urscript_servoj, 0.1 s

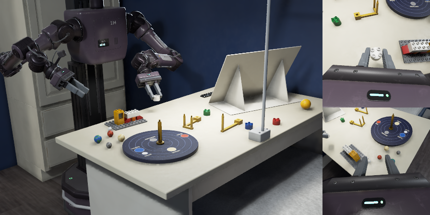R joints -9 66 31 101 -71 13 -127, 515 -401 181, 62 53 -58, 65 -76 0, 45. L joints 36 28 -62 118 -20 -76 -104, 509 -20 80, 75 -19 -64, -24 -97 0, 30. Torso joints 622. Base. Camera 1848 -1189 604, -71 63 -31, 67 74 -3
servoj([-0.1552, 1.1440, 0.5411, 1.7559, -1.2360, 0.2314, -2.2125]) # right
rq_move(151) # right
servoj([0.6227, 0.4935, -1.0735, 2.0518, -0.3511, -1.3204, -1.8158]) # left
rq_move(185) # left
set_torso([0.622])
set_base([0.000, 0.000, 0.0000])

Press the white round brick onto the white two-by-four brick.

servoj([0.6836, 0.3590, -1.1468, 1.9816, -0.3511, -1.3622, -1.8058]) # left
rq_move(254) # left
set_base([0.000, 0.000, 0.0003])
